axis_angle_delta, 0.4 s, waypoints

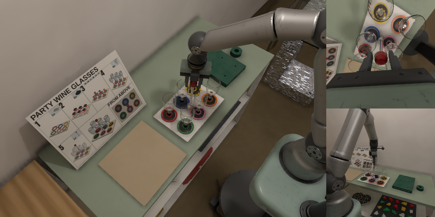R 533 33 189, 0 0 -100, -85 -53 0, 40. Camera 232 568 976, 35 -40 -85, -76 -65 -1

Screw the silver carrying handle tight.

position: 0.0 0.0 -0.1; rotation: 0.01 0.00 1.00 48.7
